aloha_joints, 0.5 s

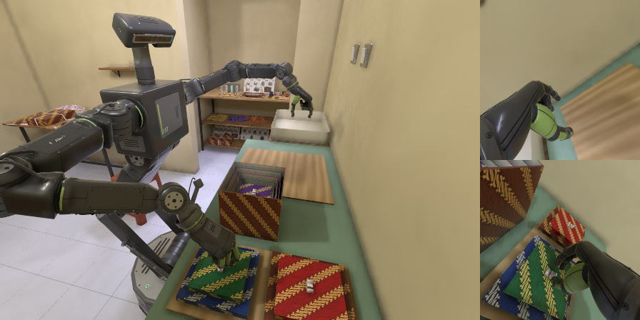R joints 76 86 -95 118 -125 45 -134, 430 -375 82, -2 1 -100, 100 3 -2, 21, tips 15 29 125, 23 65 126, 6 64 125, -10 40 66, -21 39 60. L joints 116 55 -110 81 87 -60 29, 603 349 280, 1 0 -100, -100 -1 -1, 43, tips 15 -7 125, 15 -86 126, 6 -44 75, -10 -40 66, -21 -39 60. Torso joints 416. Base. Camera 574 -729 581, -22 85 -47, 97 25 0
[2.017, 0.956, -1.921, 1.422, 1.517, -1.043, 0.507, 0.44, 0.015, -0.007, 0.125, 0.015, -0.086, 0.126, 0.006, -0.044, 0.075, -0.010, -0.040, 0.066, -0.021, -0.039, 0.060, 1.335, 1.494, -1.656, 2.057, -2.189, 0.790, -2.343, 0.21, 0.015, 0.029, 0.125, 0.023, 0.065, 0.126, 0.006, 0.064, 0.125, -0.010, 0.040, 0.066, -0.021, 0.039, 0.060, 0.416, 0.000, 0.000, 0.000]

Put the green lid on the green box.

[2.017, 0.957, -1.921, 1.422, 1.517, -1.043, 0.508, 0.44, 0.015, -0.007, 0.125, 0.015, -0.086, 0.126, 0.006, -0.044, 0.075, -0.010, -0.040, 0.067, -0.021, -0.039, 0.060, 1.326, 1.489, -1.660, 2.055, -2.208, 0.783, -2.327, 0.21, 0.015, 0.029, 0.125, 0.023, 0.065, 0.126, 0.006, 0.064, 0.125, -0.010, 0.040, 0.066, -0.021, 0.039, 0.059, 0.416, 0.000, 0.000, 0.000]
